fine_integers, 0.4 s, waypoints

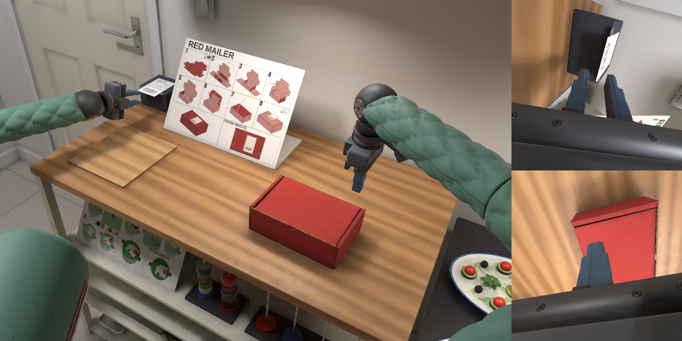R 811 -143 172, 0 0 -100, -100 3 0, 0. L 940 668 87, 95 2 -31, 31 1 95, 22. Base. Camera -3 -335 817, 69 39 -61, 52 -85 4
81086,-14304,17176,21927,-22490,-15,0,93979,66780,8667,14164,14582,10580,2206,0,0,0

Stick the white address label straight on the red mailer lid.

81128,-14331,17144,21928,-22495,-21,0,98866,67340,8485,14294,14517,10561,2206,-2,1,-2
